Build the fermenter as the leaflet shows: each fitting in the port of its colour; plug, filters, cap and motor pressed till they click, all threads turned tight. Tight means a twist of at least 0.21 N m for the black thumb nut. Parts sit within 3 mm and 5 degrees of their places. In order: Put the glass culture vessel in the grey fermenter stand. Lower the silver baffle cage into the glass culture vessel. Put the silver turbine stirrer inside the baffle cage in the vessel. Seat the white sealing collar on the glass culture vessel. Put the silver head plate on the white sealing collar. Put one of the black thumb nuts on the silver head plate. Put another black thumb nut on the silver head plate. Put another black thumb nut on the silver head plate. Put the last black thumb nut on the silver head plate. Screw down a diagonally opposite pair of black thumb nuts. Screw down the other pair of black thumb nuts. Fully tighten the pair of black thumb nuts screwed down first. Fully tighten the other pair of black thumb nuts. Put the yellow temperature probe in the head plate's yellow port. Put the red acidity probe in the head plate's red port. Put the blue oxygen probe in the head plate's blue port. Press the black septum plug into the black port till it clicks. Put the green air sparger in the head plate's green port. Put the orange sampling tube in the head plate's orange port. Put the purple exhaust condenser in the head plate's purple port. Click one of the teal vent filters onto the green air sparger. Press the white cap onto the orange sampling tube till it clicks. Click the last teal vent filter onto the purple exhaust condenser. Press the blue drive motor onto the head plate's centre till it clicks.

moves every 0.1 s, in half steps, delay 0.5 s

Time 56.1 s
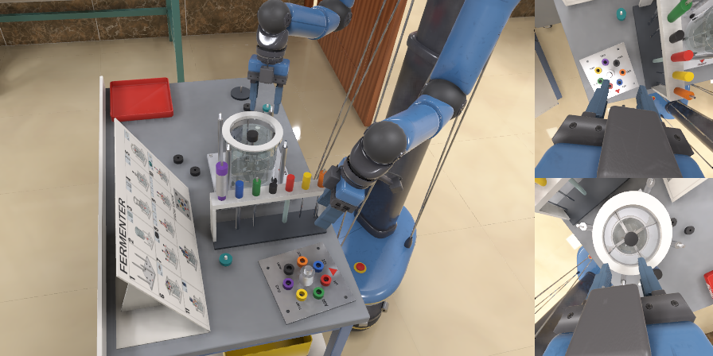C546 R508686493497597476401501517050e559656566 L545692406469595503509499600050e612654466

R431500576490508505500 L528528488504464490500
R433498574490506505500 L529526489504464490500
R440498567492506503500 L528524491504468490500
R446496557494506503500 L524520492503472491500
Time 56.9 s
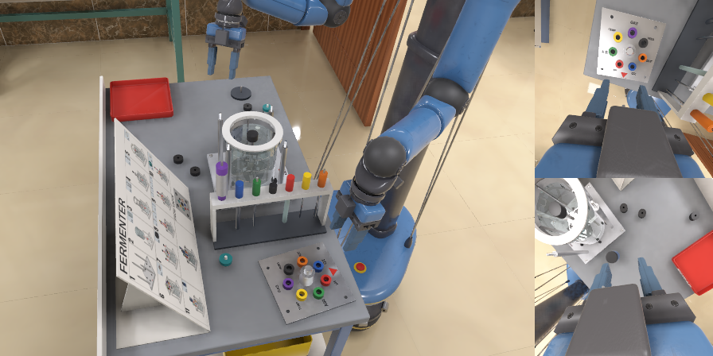C546 R479686526490592462403500526050e557656570 L558704401486599494456499590050e614654468

hold
hold
B500501500
B498506493
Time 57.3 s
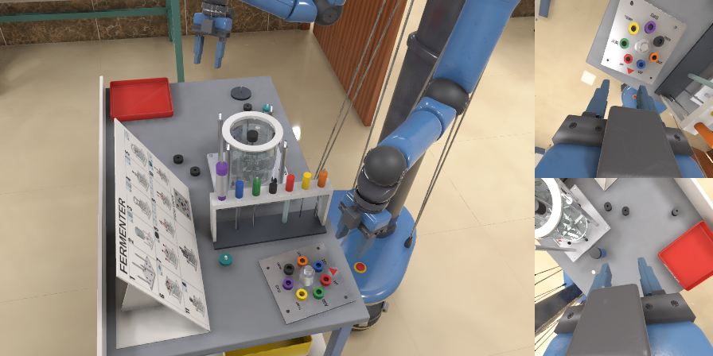C546 R471685534489591459404501528050e553655570 L561707400491599494443500582050e614654467

B495515480
L503500497 B493525465
B491533454
B489539447
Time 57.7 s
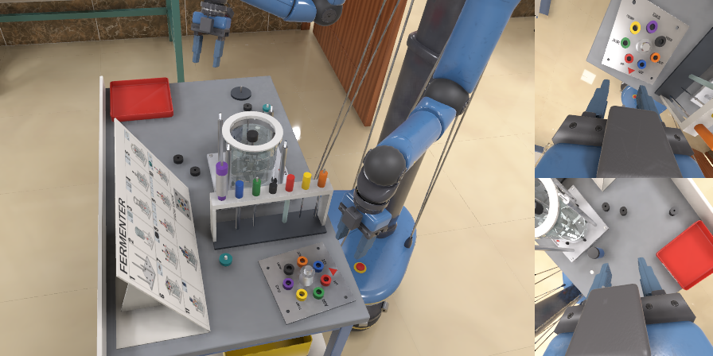C546 R470685535488590459404500528050e553655571 L561707400491599494443500582050e614654467

B488543442
B488543441
B489540444
B491534452
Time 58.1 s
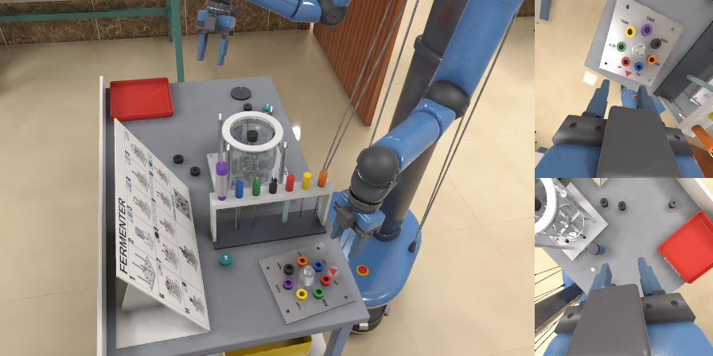C546 R476686541485590460407500536050e564655569 L556707399491599494450501586050e615654461

B493526463
R496502503 B495517476
B498507490
hold
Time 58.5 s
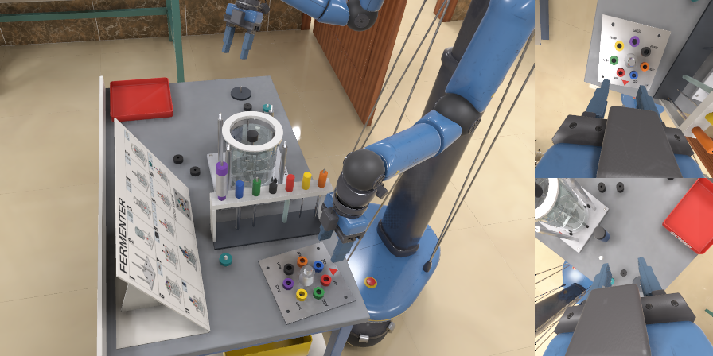C546 R494685550478590463414500552050e585655564 L548707397490599496465500594050e615654448

hold
hold
hold
hold
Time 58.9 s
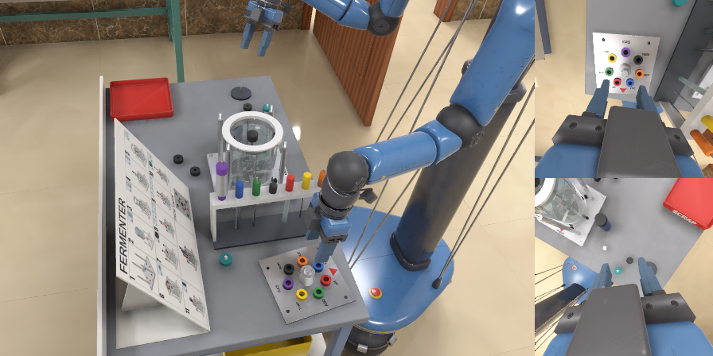C546 R503685555474590466420500560050e593655560 L542707397490599497475500597050e614654442

L503526497
L503552499
L502568501500498500500
L500574500
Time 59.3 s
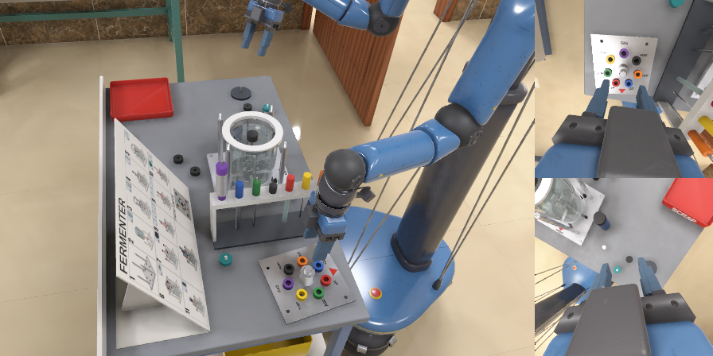C546 R503686556474590465420500560050e593655561 L541707398490599497475500597050e614654443

L499576497
L497570497
L496554498
L496536498
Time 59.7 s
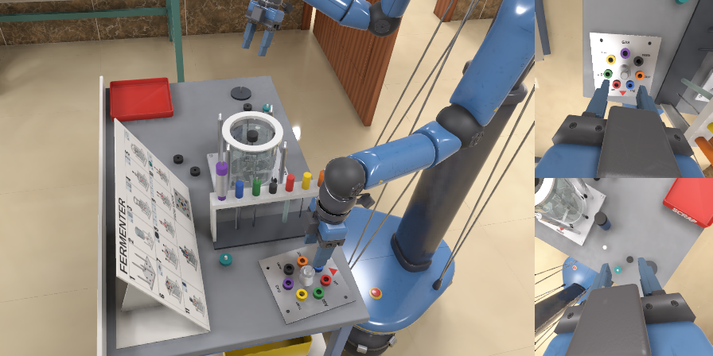C546 R503685555474590466420500560050e593655560 L542713397490599497475500597050e614654443

L498516499
hold
hold
hold
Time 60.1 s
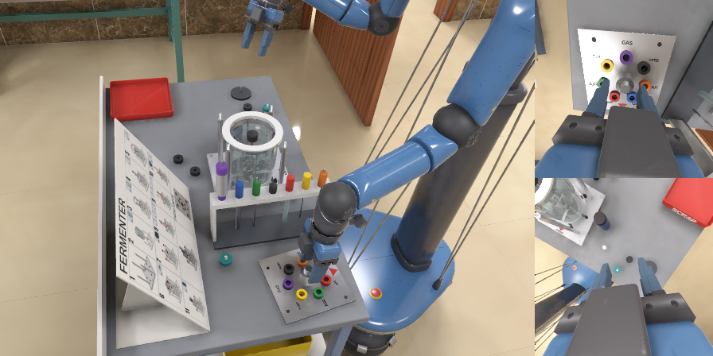C546 R503685555474590465420500560050e593655560 L541731397490599497474500597050e612653441

hold
hold
L499500502
L497500501
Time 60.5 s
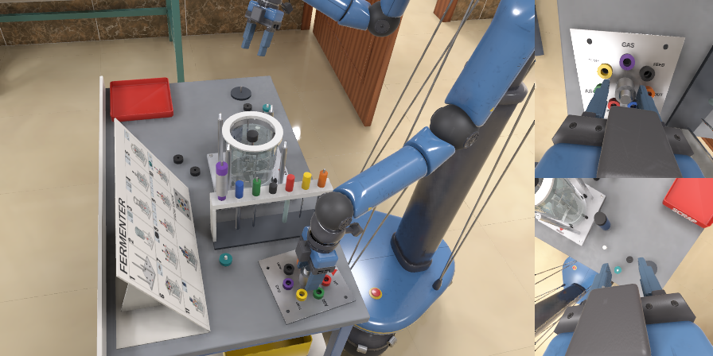C546 R503685555474590466420500560050e593655560 L541735396490599497474500597050e611653440

hold
hold
hold
L500500500500498500460
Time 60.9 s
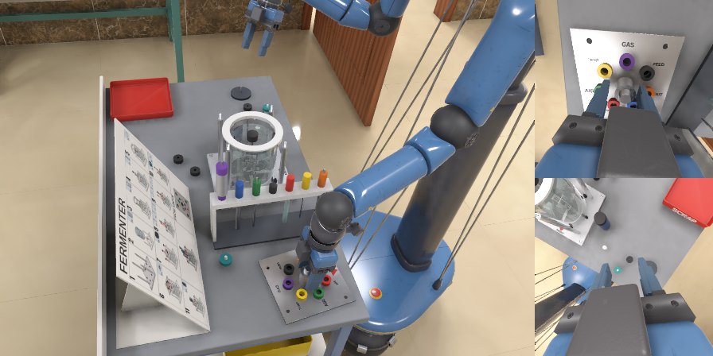C546 R503685555474590466420500560050e593655560 L541735397490599497474500597050e611653440

L500500500500498500460
L500500500500500500460
hold
L500498500500500500460
hold
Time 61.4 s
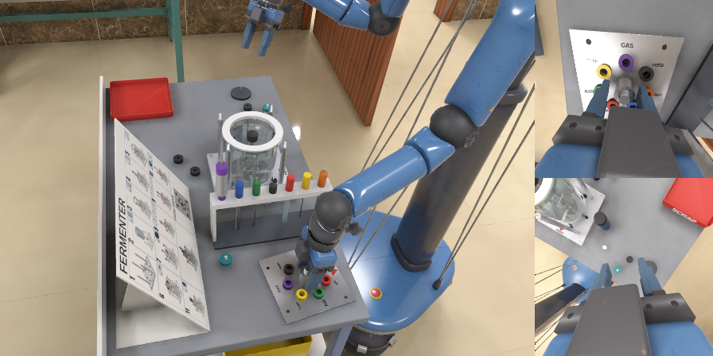C546 R503685555474590465420500560050e593655560 L541735397490599497474500596050e611653440

hold
hold
hold
hold
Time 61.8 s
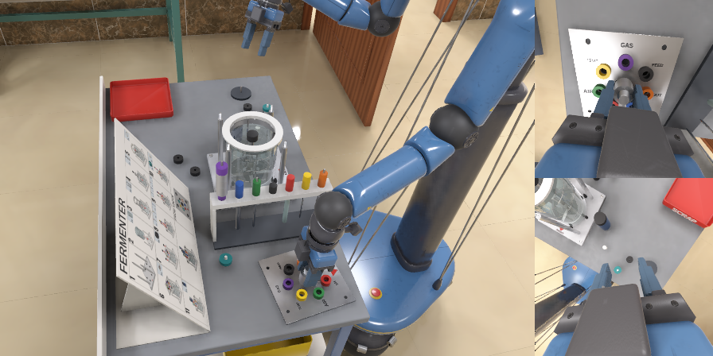C546 R503685555474590465420500560050e593655560 L541735397490599497473500596034e611653440

L499470502
L498440504500502500500
L492406508
L493380517499504502500
L491372520
L489376521498504504500
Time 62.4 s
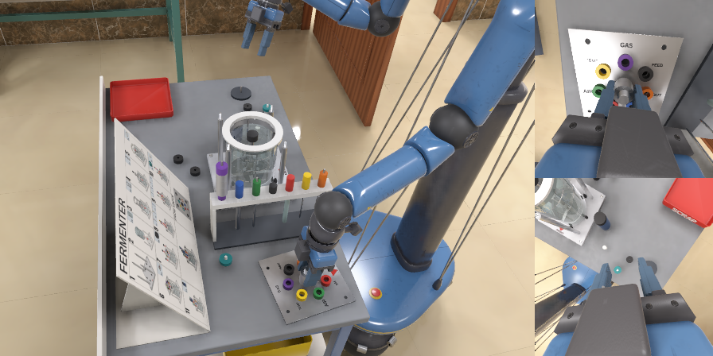C546 R503685555474590466420500560050e593655560 L541733397491600498473500596034e611653441

L488384523498504504500
L485386524498504504500
L480392537498504504500
L475404554498504504500
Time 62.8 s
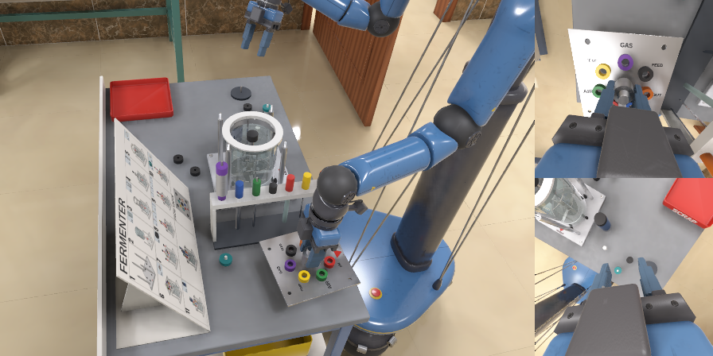C546 R503685555474590466420500560050e593655560 L540712400491600498475500597034e614654443

L467432577499504502500
L458458593501504503500
L457478601501504503500
L456490603500504500500
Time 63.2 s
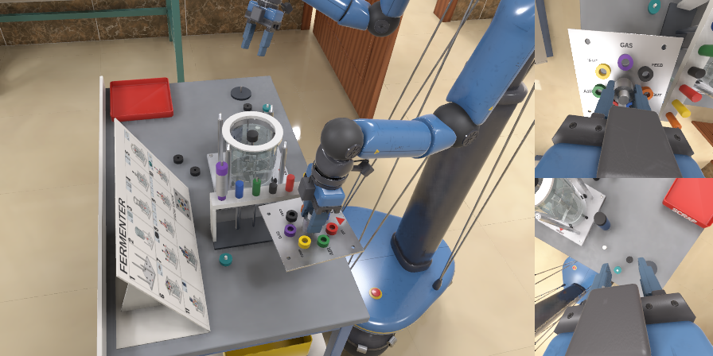C546 R503685555474590466420500560050e593655560 L537689406489599497478500598034e611654443

L456494603500504500500
L456494603502506501500
L457494601
L457492601500504500500
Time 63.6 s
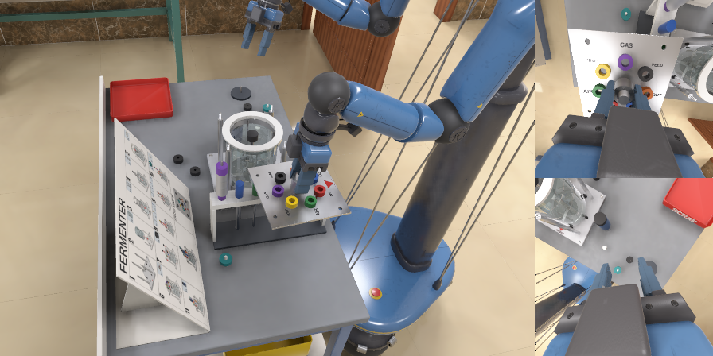C546 R503685555474590466420500560050e593655560 L528681425488599498480500598034e606653446

L458492604500504500500
L456492603502504501500
L459492596502504501500
L464492585501504503500
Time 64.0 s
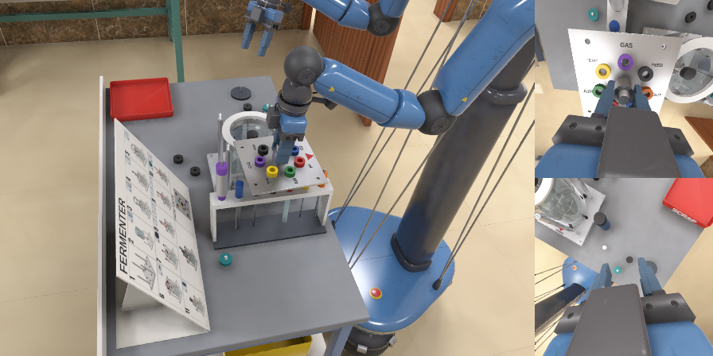C546 R503685555475590466420500560050e593655560 L518682447489599498483500599034e600651452

L472490564
L481488544
L492486523500502500500
hold
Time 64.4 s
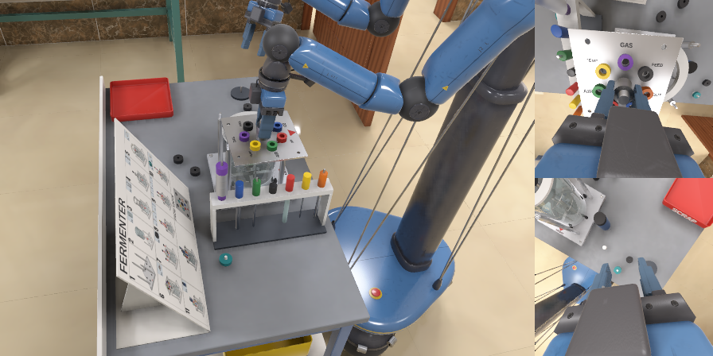C546 R503685555474590466420500560050e593655560 L509684469491600499486500599034e591647459

hold
hold
L502490501
hold
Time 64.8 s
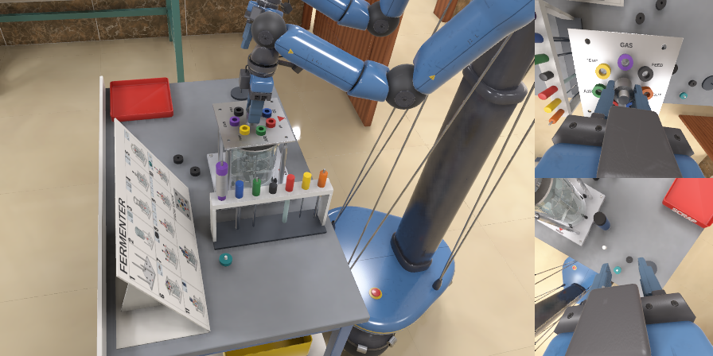C546 R503685555475590466420500560050e593655560 L504684479490600499487500599034e586645463

hold
L503488503
hold
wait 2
L504502500499500502500
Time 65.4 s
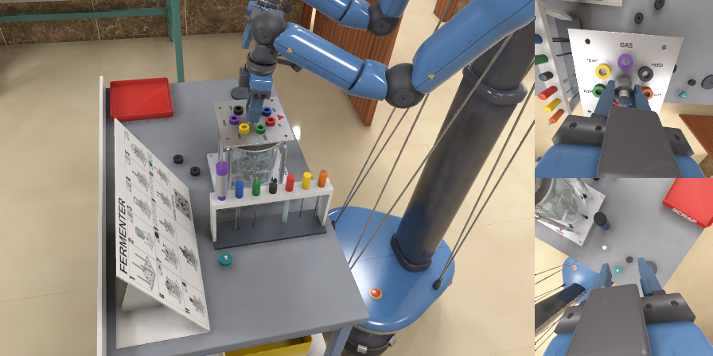C546 R503685555475590466420500560050e593655560 L504684479490600499488500599034e586644463

L504514500
L504516500
L502506501
L502498501
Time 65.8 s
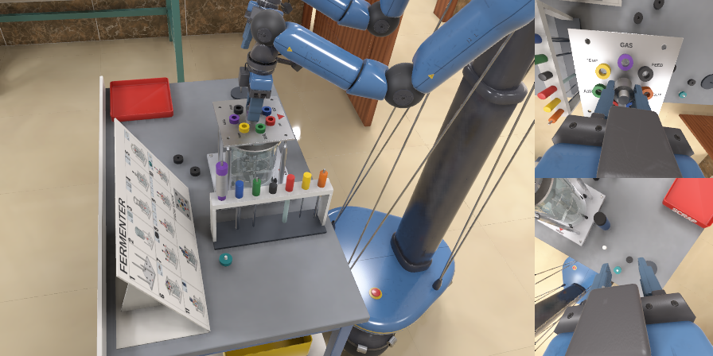C546 R503685555475590466420500560050e593655560 L505683479490600499488500599034e586644463

hold
hold
hold
hold
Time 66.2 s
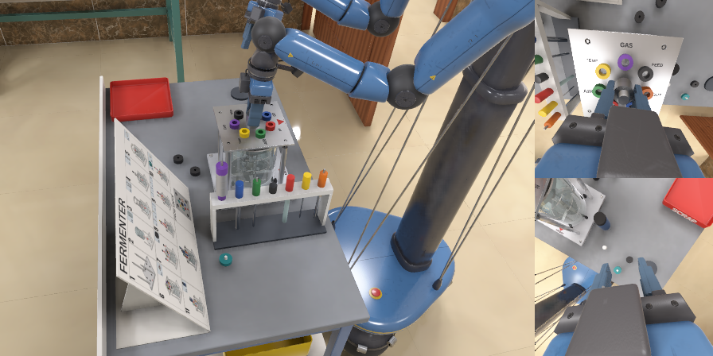C546 R503685555475590466420500560050e593655560 L505688479490599499488500599034e588645463

L502496501
L502504501
L504504502
L504500502
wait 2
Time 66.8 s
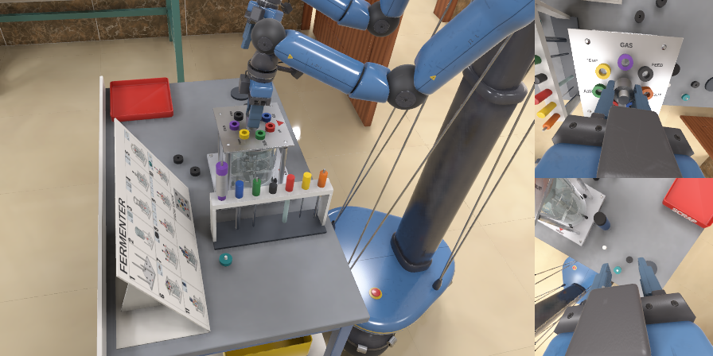C546 R503685555475590466420500560050e593655560 L505689479489599499488500599034e588645463

L502490501
hold
hold
hold
